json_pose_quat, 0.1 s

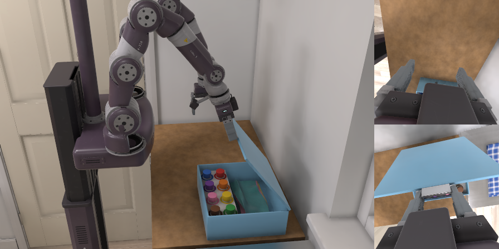R 408 -158 344, 30 0 -96, 0 -100 0, 60. L 374 210 234, 1 0 -100, 100 0 1, 93. Base. Camera 168 -1273 1009, 7 87 -49, 100 -9 -1
{"right": {"position": [0.408, -0.158, 0.344], "rotation": [0.001, 0.989, 0.000, 0.150], "gripper": 0.060}, "left": {"position": [0.374, 0.210, 0.234], "rotation": [0.003, 0.706, 0.709, 0.002], "gripper": 0.093}, "base": [0.000, 0.000, 0.000]}

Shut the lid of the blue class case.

{"right": {"position": [0.408, -0.157, 0.344], "rotation": [0.002, 0.989, 0.001, 0.149], "gripper": 0.056}, "left": {"position": [0.374, 0.211, 0.234], "rotation": [0.003, 0.706, 0.709, 0.001]}}
